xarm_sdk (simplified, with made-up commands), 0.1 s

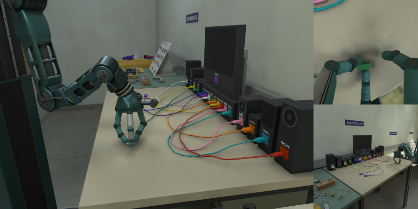R 428 -33 870, 7 -18 -98, -62 -78 10, 42, tips 0 -18 151, 40 23 153, -20 12 153. Base. Camera 694 -684 1210, -25 92 -30, 97 25 -3
arm.set_servo_cartesian([428.0, -33.2, 870.2, 174.4, -9.3, -37.6])
arm.set_gripper_position(240)
arm.move_thumb(0.0, -18.1, 151.4)
arm.move_index(40.1, 23.1, 152.6)
arm.move_middle(-20.1, 11.6, 153.3)
base.move(0.0, 0.0, 0.0)

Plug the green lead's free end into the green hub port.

arm.set_servo_cartesian([427.9, -31.0, 878.2, 175.0, -8.8, -38.5])
arm.set_gripper_position(238)
arm.move_thumb(0.0, -19.1, 151.9)
arm.move_index(40.8, 23.4, 152.6)
arm.move_middle(-18.5, 10.6, 153.9)
base.move(0.2, 0.0, 0.0)
